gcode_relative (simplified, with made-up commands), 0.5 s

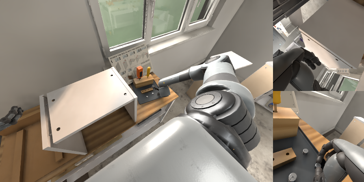R 446 -510 766, 23 9 -97, 34 -94 0, 2, tips 17 32 107, 25 57 108, 6 44 70, -13 40 61. L 495 274 1208, 73 -68 -7, 62 62 48, 64, tips 17 -7 124, 27 -87 125, 6 -87 124, -16 -87 121. Base. Head -33 54. Camera 112 -39 1518, 50 -32 -80, -54 -84 0

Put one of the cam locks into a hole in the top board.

T1 G91 G1 X0.1 Y0.5 Z18.5 A0.0 B0.0 C0.0 S0.3
T1 M100 (thumb) -0.2 -2.4 1.0
T1 M100 (index) 0.0 1.1 0.5
T1 M100 (middle) 0.0 0.1 -5.5
T1 M100 (ring) -0.1 1.1 -3.5
